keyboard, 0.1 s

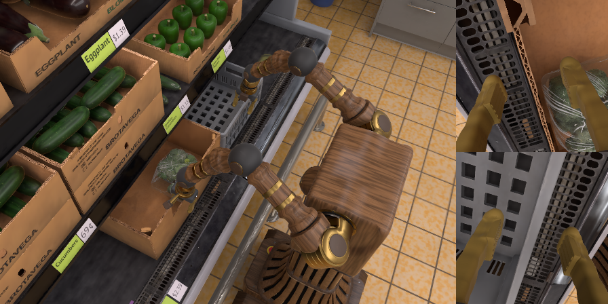R 119 1323 1192, -12 99 6, 89 13 -44, 55. L -111 1369 743, -13 99 6, -88 -14 45, 55. Camera 1493, 3 81 58, 100 -4 0

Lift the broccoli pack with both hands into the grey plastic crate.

R> f5 L> f5
